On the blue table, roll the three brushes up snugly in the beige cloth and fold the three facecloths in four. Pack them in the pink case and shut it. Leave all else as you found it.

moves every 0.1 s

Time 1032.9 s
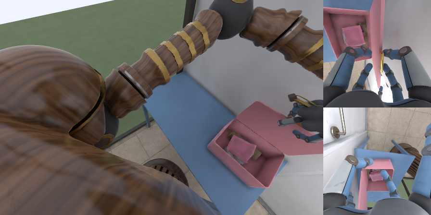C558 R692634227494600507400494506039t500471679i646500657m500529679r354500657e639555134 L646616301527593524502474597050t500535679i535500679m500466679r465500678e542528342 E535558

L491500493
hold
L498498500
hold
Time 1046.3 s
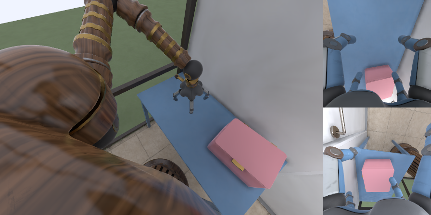C558 R692634227494600507400494506129t500426679i646500657m500574679r354500657e640555134 L546648360519597518504481598160t500590679i590500679m500410679r410500679e449528384 E535558

hold
hold
hold
hold
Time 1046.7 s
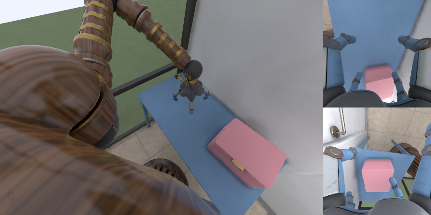C558 R692634227494600507400494506129t500426679i646500657m500574679r354500657e640555134 L546648360519597518504481598160t500590679i590500679m500410679r410500679e449528384 E535558

hold
hold
hold
hold
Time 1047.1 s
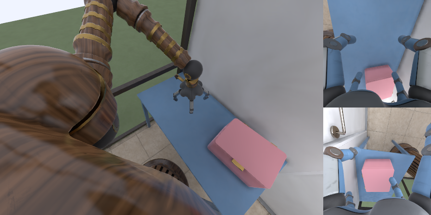C558 R692634227494600507400494506129t500426679i646500657m500574679r354500657e640555134 L546648360519597518504481598160t500590679i590500679m500410679r410500679e449528384 E535558

done
